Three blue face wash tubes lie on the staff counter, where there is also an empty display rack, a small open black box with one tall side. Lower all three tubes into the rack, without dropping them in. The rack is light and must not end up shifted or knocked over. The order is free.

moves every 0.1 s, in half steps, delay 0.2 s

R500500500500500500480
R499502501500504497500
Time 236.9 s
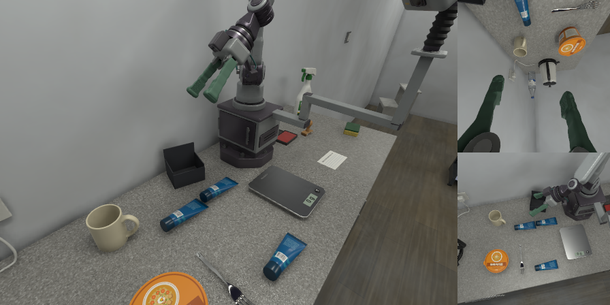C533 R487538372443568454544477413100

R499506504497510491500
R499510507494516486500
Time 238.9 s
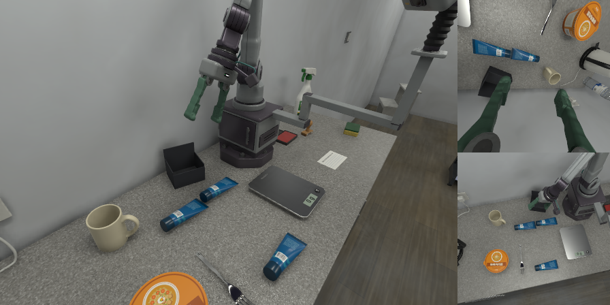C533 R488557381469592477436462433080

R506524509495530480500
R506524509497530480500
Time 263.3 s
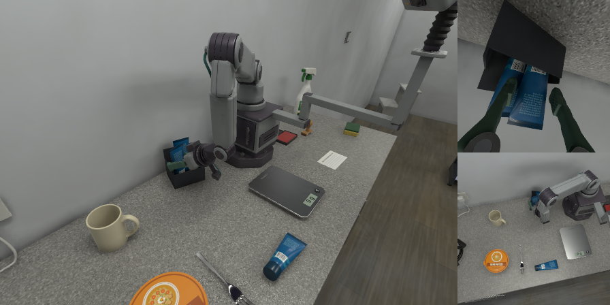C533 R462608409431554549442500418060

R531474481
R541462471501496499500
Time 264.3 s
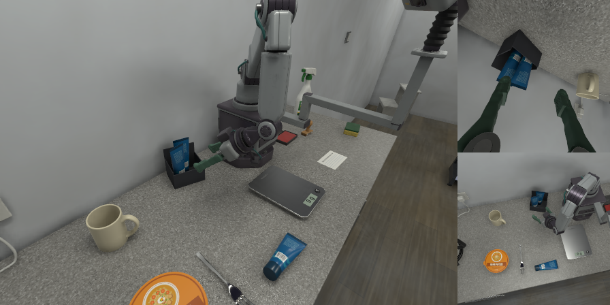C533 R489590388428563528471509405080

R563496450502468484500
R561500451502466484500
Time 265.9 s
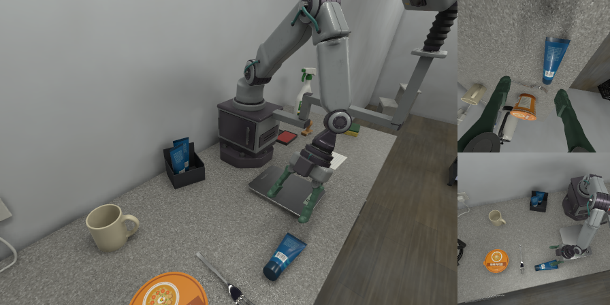C533 R541599348464589472568504427080

R514540478500484492500
R504534484
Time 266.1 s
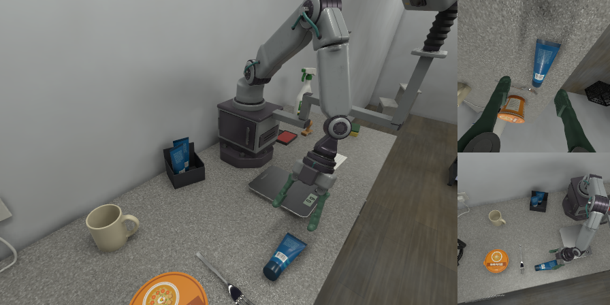C533 R544603345470590469574502433080

R499524493499496499500
R499512496
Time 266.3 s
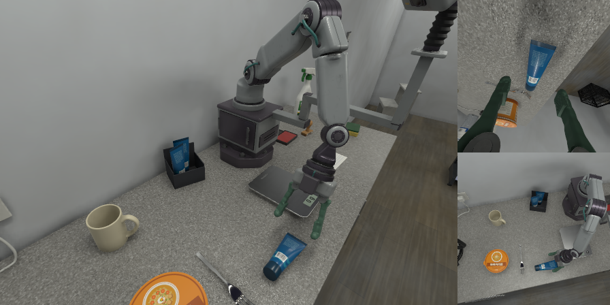C533 R544607343473591468576501436080

hold
hold
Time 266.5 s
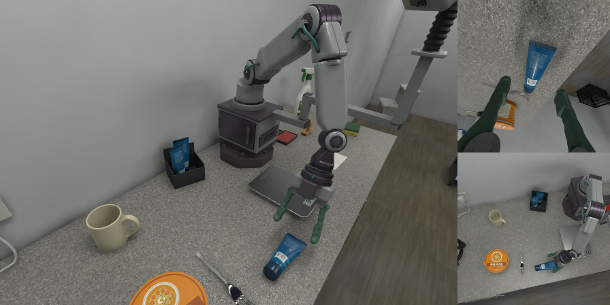C533 R544609342473591467577500436080

hold
R503516503
R504534507
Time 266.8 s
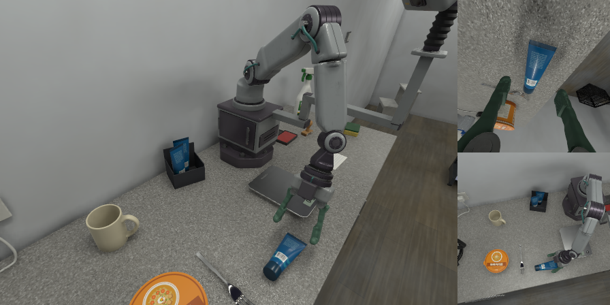C533 R544609342473591467577500436080

R501552504
R497562497500502500500
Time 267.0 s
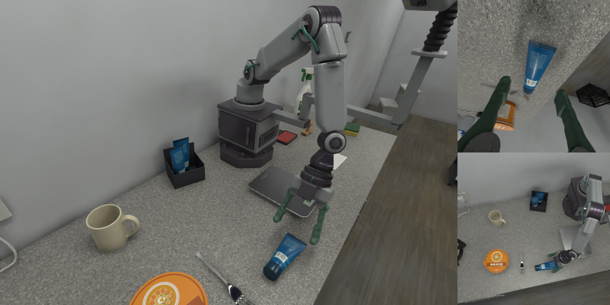C533 R545613343473591467577500436080

R493556493
R493544493500500500500
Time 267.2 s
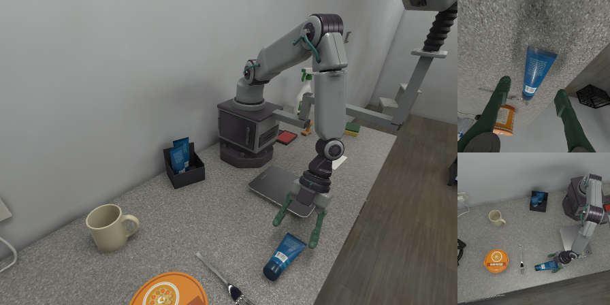C533 R544619343473591467577500436080

R494532494
R494522494500500500460
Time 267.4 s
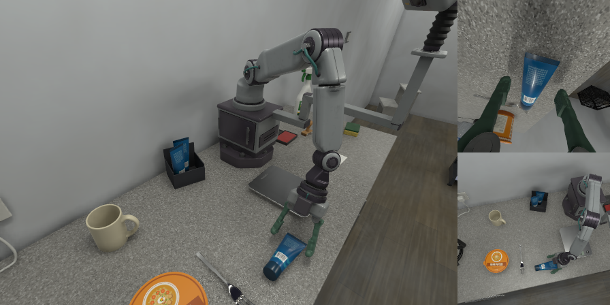C533 R544623342473591468577500436080

R497510494500500500460
R499504499500500500460
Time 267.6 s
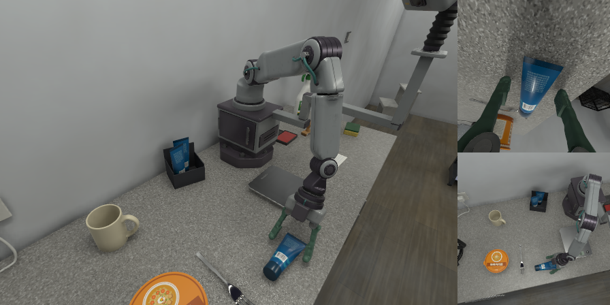C533 R543627342473591468577500436079

R500500500500500500460
R500500500500500500490
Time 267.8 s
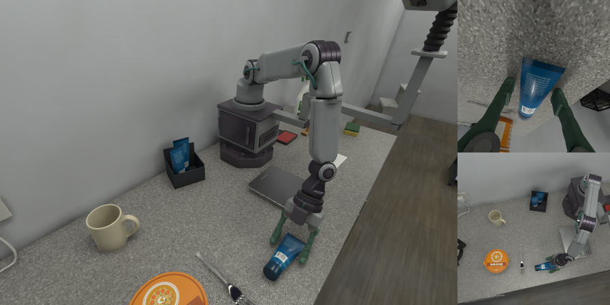C533 R543628341473591468577500436051

R500500500500500500490
R500500500500500500490
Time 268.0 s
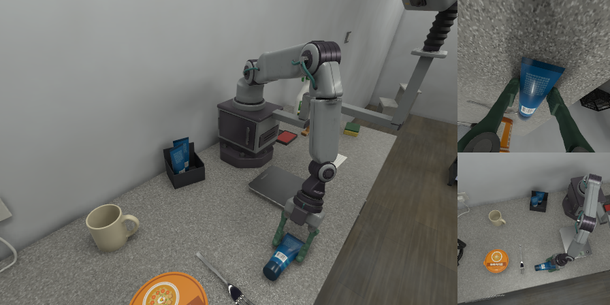C533 R543627341473591468577500436050

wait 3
R500484500
R499464501
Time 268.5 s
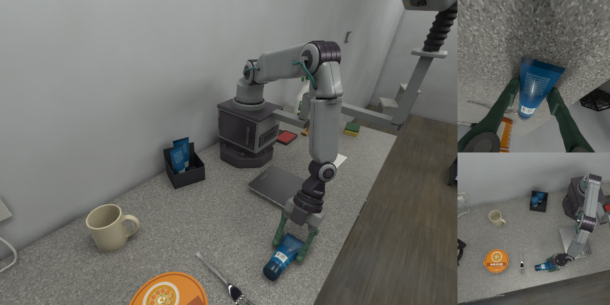C533 R543627341473591468577500436050

R494446506503496506500
R487438513507490510500
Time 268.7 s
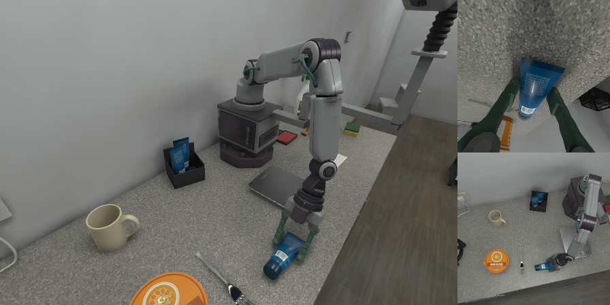C533 R543624341473591468577500436050

R479444524514484517500
R470458532518482521500
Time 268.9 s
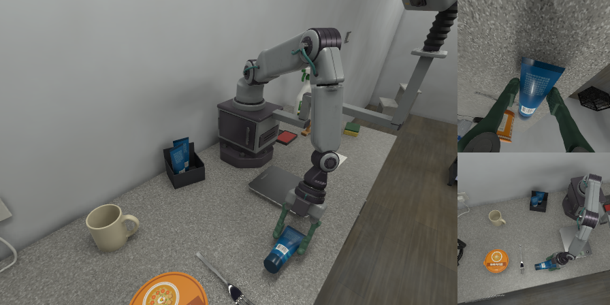C533 R542617343471590469579504439050

R466470536521480521500
R464474538522480523500
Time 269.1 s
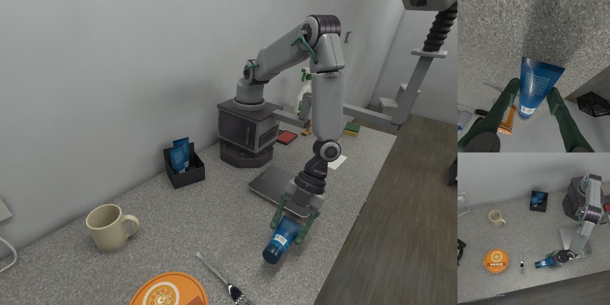C533 R538611347464590473583517447050

R463476539524482521500
R464478541525482520500
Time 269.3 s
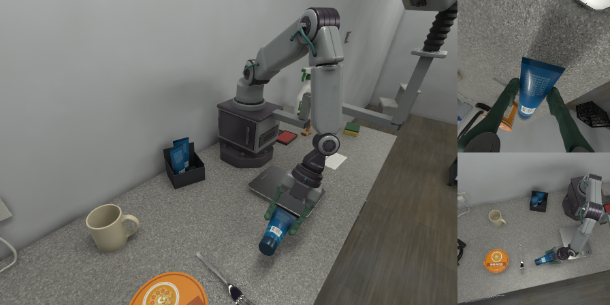C533 R533609351459588478585529455050

R463478542527482519500
R463478542528484517500
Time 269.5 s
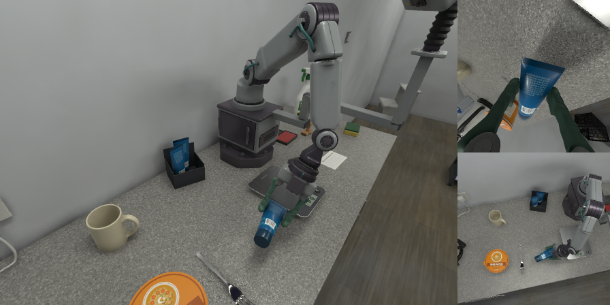C533 R530607355455587482585536462050

R463482542528484517500
R463482542530484516500
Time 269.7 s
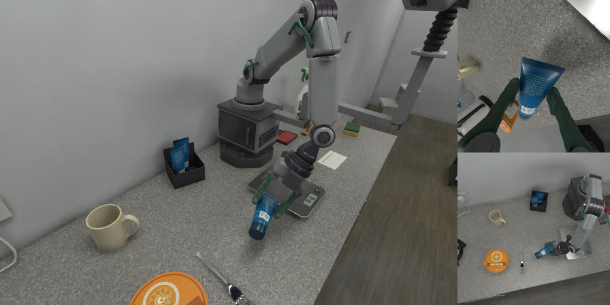C533 R525604360449585490584547474050

R463482542531484514500
R463482542531484514500
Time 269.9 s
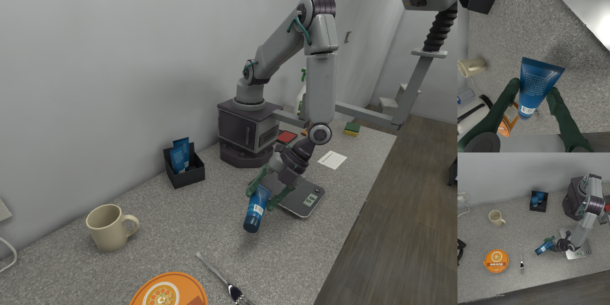C533 R522603364445584494583553482050

R463484542530486513500
R461484541531486512500
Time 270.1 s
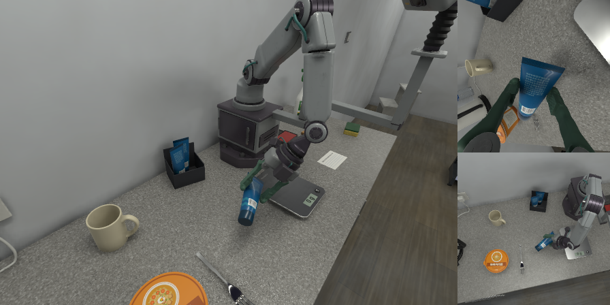C533 R517600370440580502580560497050

R461484541532486510500
R463482542532486510500
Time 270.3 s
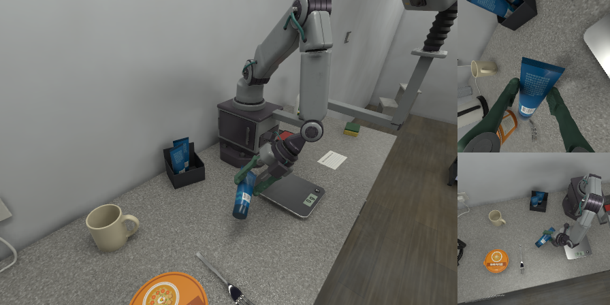C533 R514599373437578507578562506050

R463482542532486510500
R464484541534486509500
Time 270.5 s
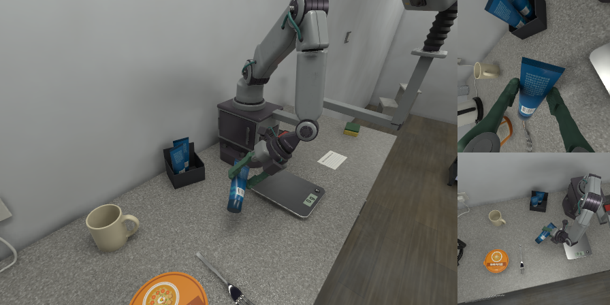C533 R509597378434574513575564518050

R464484541532486507500
R464482538532486507500
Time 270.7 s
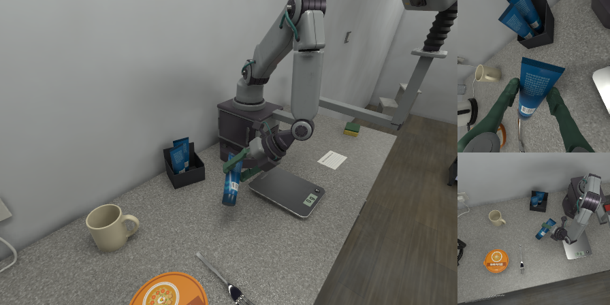C533 R505595382431570518571563530050

R464482538534486506500
R466484539534486506500
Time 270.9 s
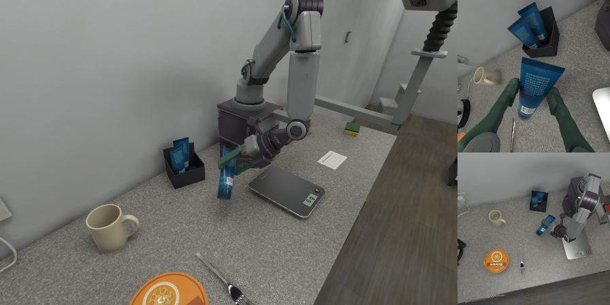C533 R501593386428565522568561541050

R466484539534488506500
R467484538534488503500
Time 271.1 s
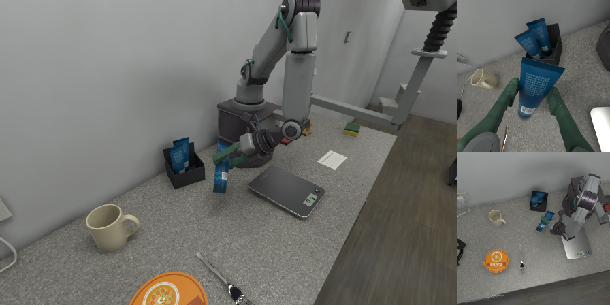C533 R497592391425561527564556553050

R467484538534488503500
R466486536534488503500
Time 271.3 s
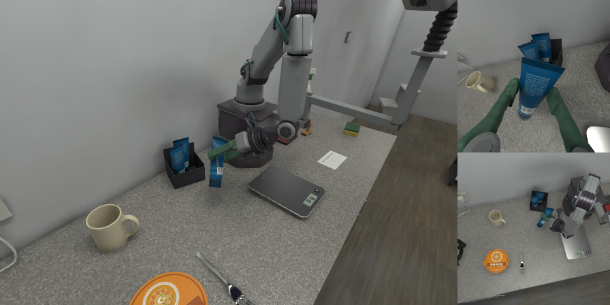C533 R494590395423556531561549562050

R467488535534488503500
R470488535534488503500
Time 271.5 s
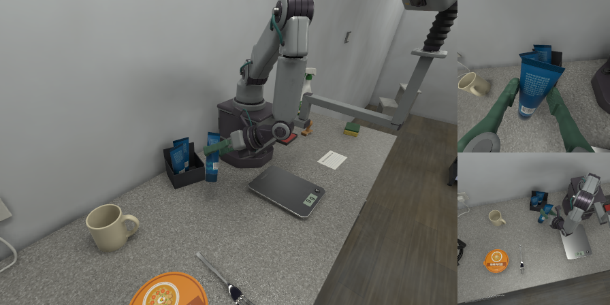C533 R490589399421551534557541571050

R470488535535488502500
R471490534534488500500
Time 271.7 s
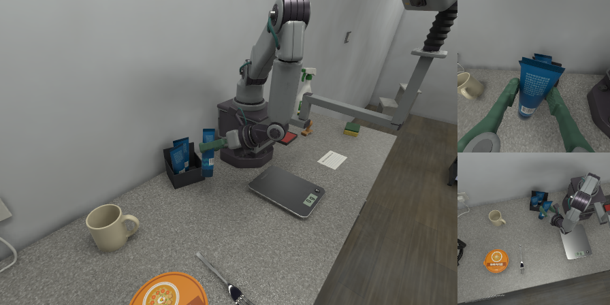C533 R486587404418544537552530580050

R473492532531490500500
R477494528530490499500
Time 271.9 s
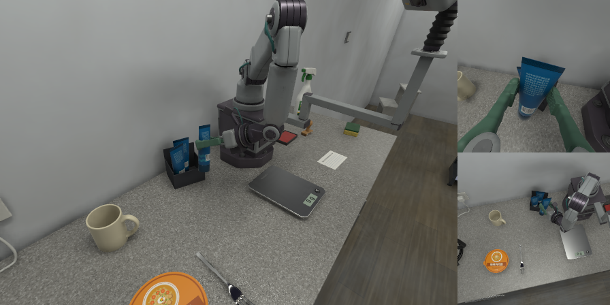C533 R483586407417540538549522584050

R481498524525492500500
R486498520520494500500
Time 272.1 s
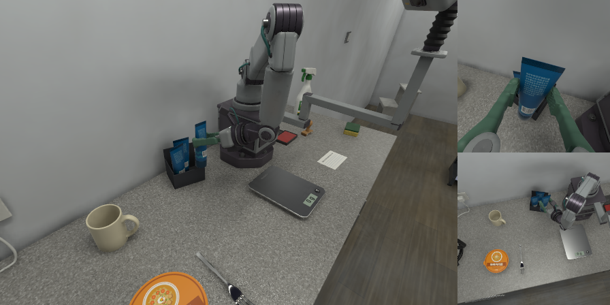C533 R480586410415535539545509589050

R490500515516496499500
R493500510510498499500
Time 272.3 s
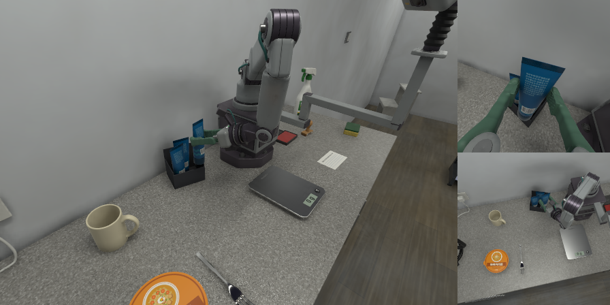C533 R479586412414532540544504590050

hold
hold
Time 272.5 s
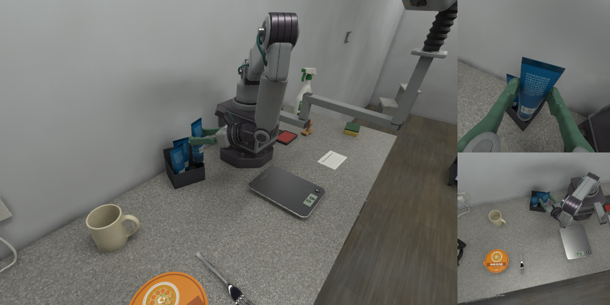C533 R478586413414531540543501590050

hold
R490500507500498500500
R479504512501498499500
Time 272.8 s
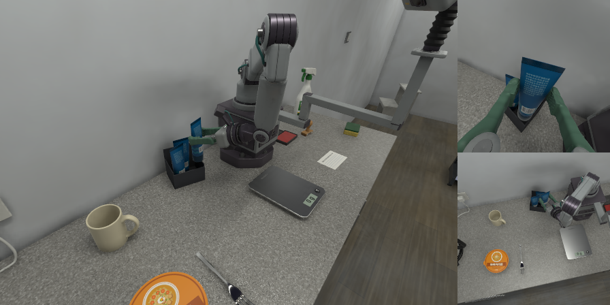C533 R478586413414531541543500590050

R476518512
R482534510
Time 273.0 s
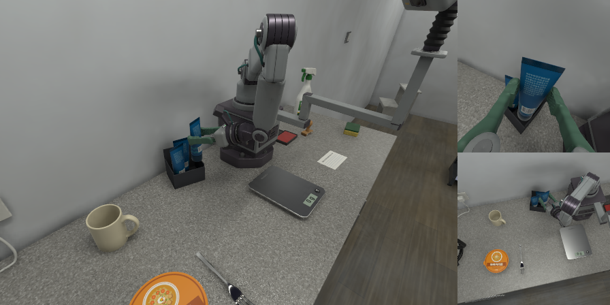C533 R475586415414531540542500591050

R489548506
R496556501
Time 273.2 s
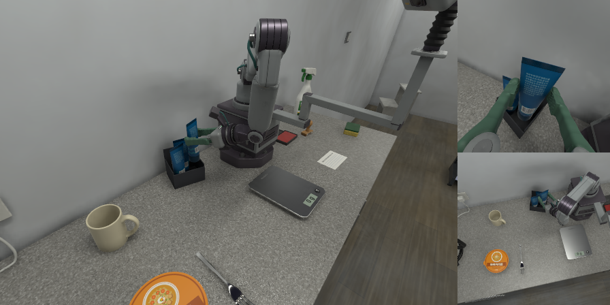C533 R473590416414531540542499591050

R500556500
R501550501
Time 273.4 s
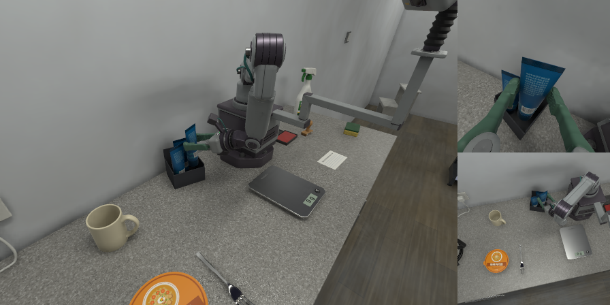C533 R473596416414531540542499591050

R501540501
R500530500
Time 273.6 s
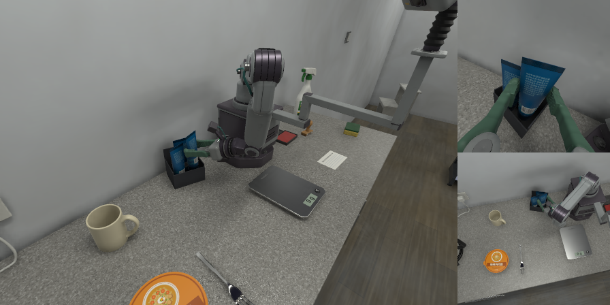C533 R473602416414531540542499591050

R500522500
R500516500
